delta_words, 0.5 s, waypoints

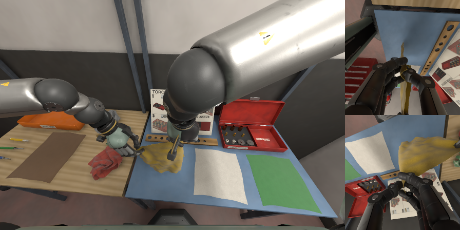R 38 359 235, 8 96 27, -95 -1 30, 0, tips 0 -8 145, 23 -1 145, 0 9 150, -23 -4 145. L -146 441 232, 40 91 -5, 11 0 99, 0, tips 0 5 145, 23 2 144, 0 -9 149, -23 2 144. Base. Head 0 45. Camera 671, 0 71 71, 100 0 0

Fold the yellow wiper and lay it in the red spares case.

R right 6 down 18 near 16 tipnear 7 cw 16 tipleft 2t500509495i500500500m500487495r500500500 L left 7 up 13 near 8 ccw 1 tipleft 9t500489494i500501500m500513495r500501500 B500500500
